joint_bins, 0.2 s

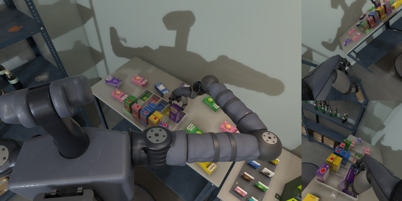R joints 77 99 -80 117 123 -60 -31, 370 -354 145, -18 20 -96, 71 70 1, 27, tips 16 17 124, 15 74 125, 6 45 65, -10 42 57, -22 41 52. L joints 109 99 -100 127 106 -64 -21, 380 337 180, 0 0 -100, -67 74 0, 37, tips 15 -11 124, 15 -83 125, 6 -43 74, -10 -40 66, -22 -39 59. Torso joints 717. Camera -191 -190 877, 64 -4 -77, -8 -100 -1

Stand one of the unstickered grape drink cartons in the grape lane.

127 138 127 150 123 136 137 33 128 128 128 128 128 128 128 128 128 128 128 128 128 128 128 128 128 128 128 128 128 129 98 128 128 128 128 128 128 128 128 128 128 128 128 128 128 128 128
